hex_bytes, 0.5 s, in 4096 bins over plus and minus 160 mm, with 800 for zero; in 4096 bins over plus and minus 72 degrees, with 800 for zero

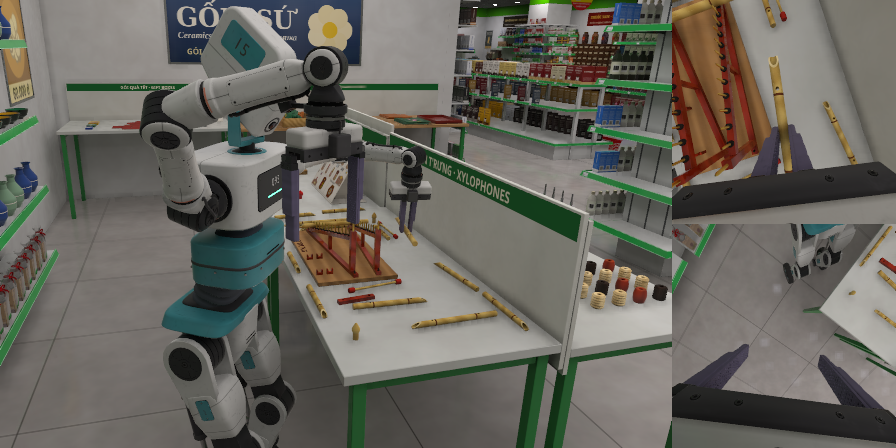R -14 292 878, 0 100 0, 73 0 69, 128. L 247 583 1731, -2 98 20, 99 0 10, 17. Base. Camera 739, 1 31 95, 100 -2 0

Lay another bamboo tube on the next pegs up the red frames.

800800800800800800000D6B5918408EB7FF3B7FFF800800800
